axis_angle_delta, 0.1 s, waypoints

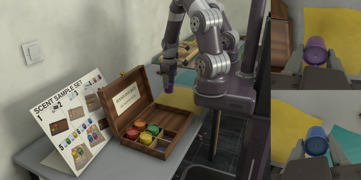R 362 -225 130, 1 0 -100, 50 -86 0, 51. L 310 -18 124, 0 0 -100, -14 -99 0, 51. Base. Camera -70 1027 650, 44 -78 -45, -88 -46 -6

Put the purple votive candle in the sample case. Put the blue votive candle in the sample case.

right position: -0.1 0.0 0.1; gripper: 4.1
left position: 0.0 0.0 0.1; rotation: -0.07 -1.00 -0.03 0.1; gripper: 4.1
base: -1.6 2.4 0.7
